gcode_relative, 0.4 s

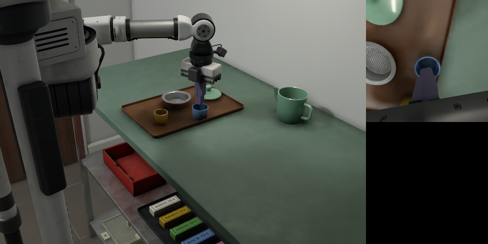R 715 120 65, 0 0 -100, 24 -97 0, 0. Base. Camera -69 -677 628, 58 65 -50, 75 -66 1

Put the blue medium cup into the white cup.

G91 G1 X-0.4 Y-1.1 Z-6.8
